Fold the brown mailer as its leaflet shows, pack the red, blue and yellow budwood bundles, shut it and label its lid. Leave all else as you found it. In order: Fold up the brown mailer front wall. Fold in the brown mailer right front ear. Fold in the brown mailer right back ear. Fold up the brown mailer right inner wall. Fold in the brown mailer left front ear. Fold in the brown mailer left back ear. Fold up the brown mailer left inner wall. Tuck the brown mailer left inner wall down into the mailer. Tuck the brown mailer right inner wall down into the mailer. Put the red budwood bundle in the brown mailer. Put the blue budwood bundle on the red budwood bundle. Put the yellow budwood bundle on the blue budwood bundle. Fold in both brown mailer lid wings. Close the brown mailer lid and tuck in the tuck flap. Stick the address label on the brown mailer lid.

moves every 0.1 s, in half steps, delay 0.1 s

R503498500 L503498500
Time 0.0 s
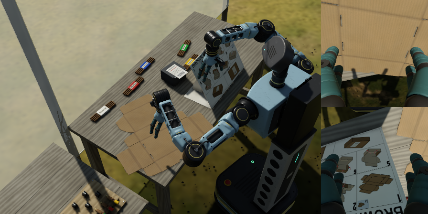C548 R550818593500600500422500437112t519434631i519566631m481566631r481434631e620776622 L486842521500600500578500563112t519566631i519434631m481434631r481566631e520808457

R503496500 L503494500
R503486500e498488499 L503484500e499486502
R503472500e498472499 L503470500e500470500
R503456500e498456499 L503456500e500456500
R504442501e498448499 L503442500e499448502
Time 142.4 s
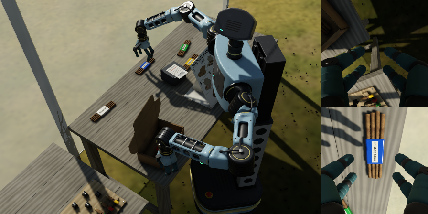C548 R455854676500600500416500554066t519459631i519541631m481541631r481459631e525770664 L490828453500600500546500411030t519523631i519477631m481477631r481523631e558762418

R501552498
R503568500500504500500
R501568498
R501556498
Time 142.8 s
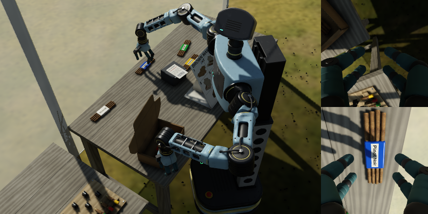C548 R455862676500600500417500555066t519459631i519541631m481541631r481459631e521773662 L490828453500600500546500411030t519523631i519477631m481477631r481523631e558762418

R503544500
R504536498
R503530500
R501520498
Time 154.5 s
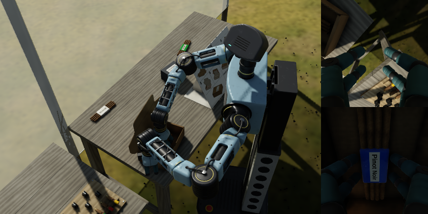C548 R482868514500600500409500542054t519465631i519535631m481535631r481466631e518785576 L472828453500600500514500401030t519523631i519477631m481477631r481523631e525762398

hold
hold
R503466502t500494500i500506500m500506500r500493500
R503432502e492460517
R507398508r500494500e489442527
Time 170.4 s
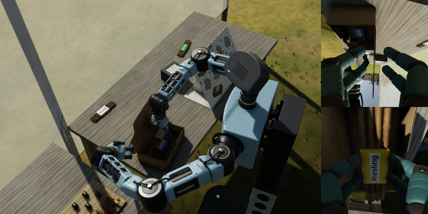C548 R483843514500600500591500458039t519473630i519528631m481528631r481473631e536772567 L443824478533569564409504542028t519522631i519478631m481478631r481522631e480770391

hold
hold
hold
R504530501
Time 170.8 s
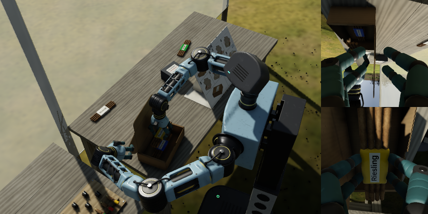C548 R482843514500600500591500458039t519473630i519528631m481528631r481473631e535772567 L443824478533569564409503542028t519522631i519478631m481478631r481522631e480770391

R504560501
R504584501
R503584500
R503572500
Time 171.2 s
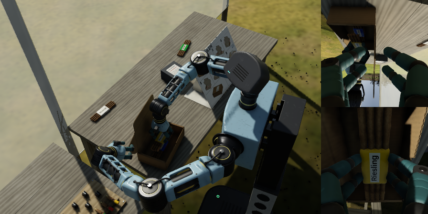C548 R482855514500600500591500458039t519473630i519528631m481528631r481473631e535778565 L443824478532569564409503542028t519522631i519478631m481478631r481522631e480770391

R503554500
R503538502
R504528501
R503516502
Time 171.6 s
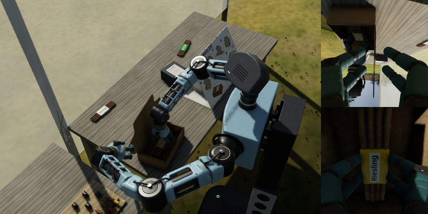C548 R483864514500600500591500458039t519473630i519528631m481528631r481473631e535782563 L443824478532569564409503542028t519522631i519478631m481478631r481522631e480770391

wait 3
R503498500t500509498i500485496m500486497r500513497
Rt500503499i500495499m500495499r500504499
Rt500499500i500501500m500501500r500499500
Rt500497500i500503500m500503500r500497500
Rt500495500i500505500m500505500r500495500
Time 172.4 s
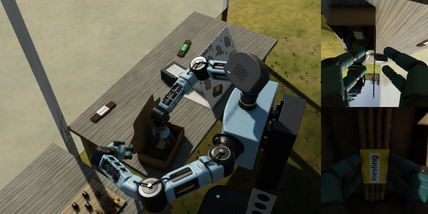C548 R483865514500600500591500458043t519471631i519530631m481530631r481471631e535783563 L443824478532569564409503542028t519522631i519478631m481478631r481522631e480770391

Rt500493500i500506500m500506500r500493500
Rr500495500
Ri500503500m500503500
Ri500501500
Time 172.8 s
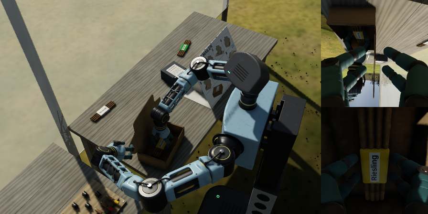C548 R483864514500600500591500458055t519465631i519535631m481535631r481465631e535783563 L443824478532569564409503542028t519522631i519478631m481478631r481522631e480770391

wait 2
R503470500t500512500i500488500m500488500r500512500
R503440502e500464513
R505408506499500502500t500512500i500488500m500488500r500511500
R513396515494500501500t500505499i500491498m500491498r500509498
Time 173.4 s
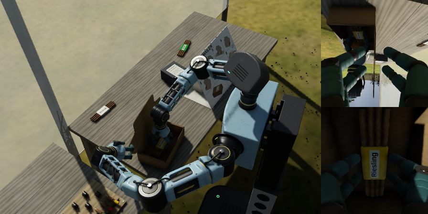C548 R483856514499600500591500458034t519476631i519525631m481525631r481475631e535778565 L443824478532569564409503542028t519522631i519478631m481478631r481522631e480769391

R530398536486500505500t500502500i500497500m500497500r500503500
R546410558479500507500t500506499i500489497m500489497r500510498
R557420577474500510500t500499501i500500501m500501501r500499501
R563428585470500512500t500506499i500490498m500491498r500509498
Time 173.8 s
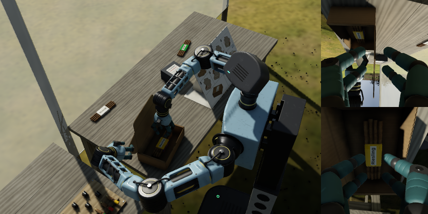C548 R489840522495599490591500458021t519480630i519517630m481517630r481482630e547771579 L443824478533569564409503542028t519522631i519478631m481478631r481522631e480769391

R565432586467500513500t500498501i500505501m500505501r500496501
R564434588467500513500m500504501e642488575
R560434592466500511500e640488558 Le502508501
R550438595465500513500e638492541
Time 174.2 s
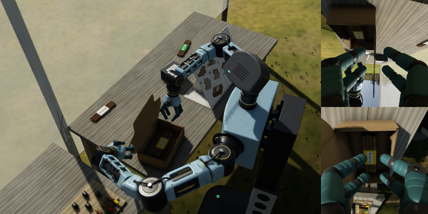C548 R498829534487596473591500457025t519479631i519520630m481520630r481480630e571769593 L443824478532569564409503542028t519522631i519478631m481478631r481522631e480769391

R527450602461500515500e617500525
R499464608458500515500
R462486605458502515500
R433504595462502516500
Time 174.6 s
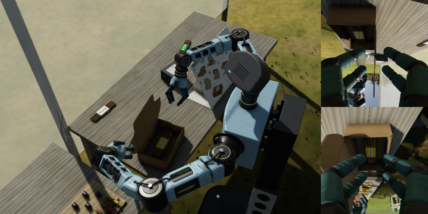C548 R501821552480585452591498458028t519478631i519522631m481522631r481479631e587770596 L444824478532569564409503542028t519522631i519478631m481478631r481522631e480770391

R415520583466502514500
R414524572469502514500
R439518546480502510500
hold
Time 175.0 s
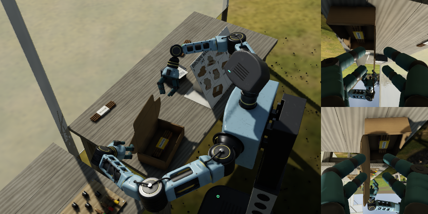C548 R487824566473571435591496458028t519478631i519522631m481522631r481479631e577776594 L443824478532569564409503542028t519522631i519478631m481478631r481522631e480770391

R494504505
hold
hold
hold
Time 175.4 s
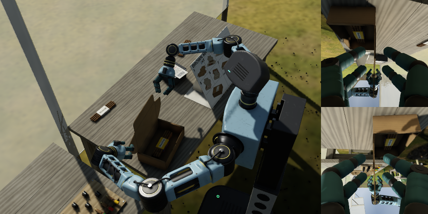C548 R485824567471569434591497458028t519478631i519522631m481522631r481479631e577776594 L443824478532569564409503542028t519522631i519478631m481478631r481522631e480770391

hold
R495516481 L511518516e498522509
R487534465 L518534532e494534518
R483544454e475514490 L524546541e494540521
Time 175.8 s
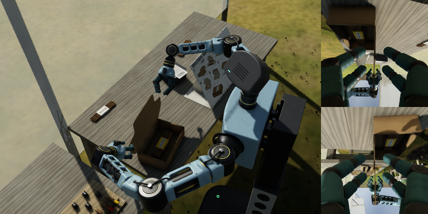C548 R484827565471569434590497458028t519478631i519522631m481522631r481479631e575777594 L445827480533569564409503542028t519522631i519478631m481478631r481522631e480773392

R483544456e473512489 L522544540e493536522
R485538461 L520540536e494528524
R490534464 L520534533e494516521
R494522475 L514522521e495510516
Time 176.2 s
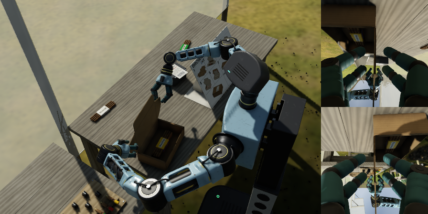C548 R481834558472569434590497458028t519478631i519522631m481522631r481479631e572780592 L448834487533569564409503542028t519522631i519478631m481478631r481522631e479778395

hold
hold
R501500498 L503500500
hold
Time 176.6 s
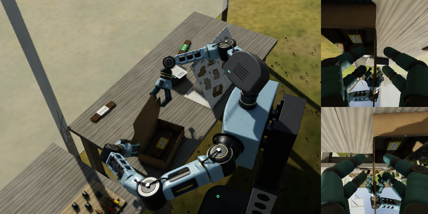C548 R480836556471569434590497457028t519478631i519522631m481522631r481479631e571780592 L449836488532569564409503542028t519522631i519478631m481478631r481522631e479778396

hold
Rt500505500i500496500m500495500r500504500 Lt500496500i500504500m500504500r500495500
hold
Rt500505500m500495500 Lt500496500
Rt500505500i500496500m500495500r500504500 Lt500496500i500504500m500504500r500495500
Rt500505500i500496500m500495500r500504500 Lt500496500i500504500m500504500r500495500
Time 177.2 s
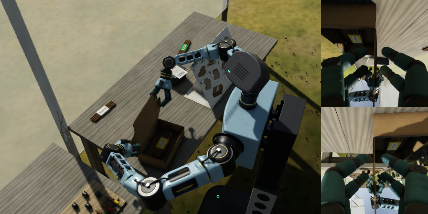C548 R480836556471569434590497457019t519483631i519518631m481517631r481482631e571780592 L449836488532569564409503542020t519518631i519481631m481481631r481517631e479778396

Rt500505500i500496500m500495500r500504500 Lt500496500r500495500
Rt500505500i500496500m500495500r500504500 Lt500496500i500504500m500504500r500495500
Rt500505500i500496500m500495500r500504500 Lt500496500i500504500m500504500r500495500
Rt500505500i500496500m500495500r500504500 Lt500496500m500504500r500495500
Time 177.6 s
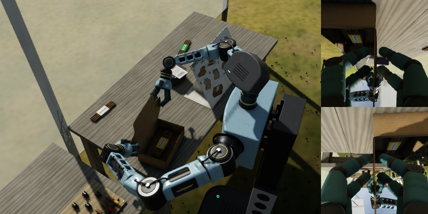C548 R480836556471569434590497457009t519489631i519514631m481512631r481486631e571780592 L449836488532569564409503542011t519513631i519485631m481486631r481512631e479778396

Rt500505500i500496500m500495500r500504500 Lt500496500i500504500m500504500r500495500
R503500500500498500500t500501500i500496500m500495500r500504500 Lt500496500i500504500m500504500r500495500
Ri500496501m500500499r500504501 Lt500496501m500504501r500499500
Ri500496500m500500499r500504500 Lt500496501i500504501m500504501r500501500
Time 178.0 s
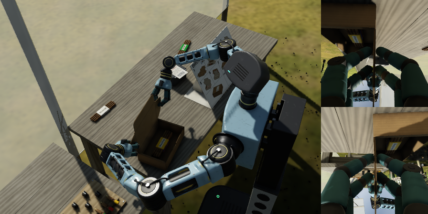C548 R480836556472569434591497458002t519492632i519510631m481509632r481491631e571780592 L449836488532569564409503542002t519508631i519490631m481490631r481508632e479778396

Ri500495500r500504500 Lt500496500i500504500m500499500
Rt500505498i500496498m500493498r500504498 Li500502499m500504498r500495498
Rt500510495i500489494m500486494r500511494 Lt500493496i500509495m500511495r500488495
Rt500514493i500483490m500480490r500518490 Lt500489494i500516491m500519491r500481491
